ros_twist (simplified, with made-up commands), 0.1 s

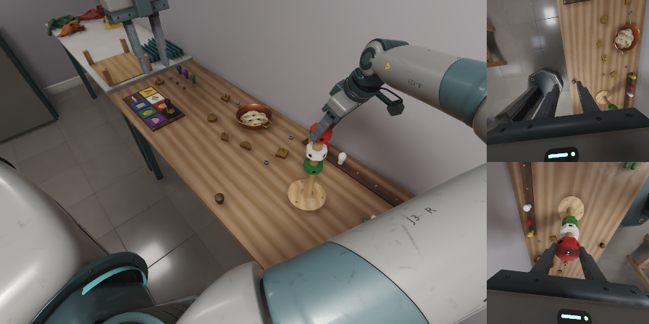R 685 -203 318, 11 35 -93, -95 31 0, 57. L 521 210 498, 0 0 -100, 95 -31 0, 44. Base. Camera 113 -325 803, 56 39 -74, 52 -85 -5

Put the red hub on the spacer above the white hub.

right_twist: {linear: {x: 0.000, y: 0.000, z: -0.013}, angular: {x: 0.00, y: 0.00, z: 0.00}}
right_gripper: {position: 0.047}
left_twist: {linear: {x: 0.000, y: 0.000, z: 0.000}, angular: {x: 0.00, y: 0.00, z: 0.00}}
left_gripper: {position: 0.044}
cmd_vel: {linear: {x: 0.000, y: 0.000}, angular: {z: 0.00}}
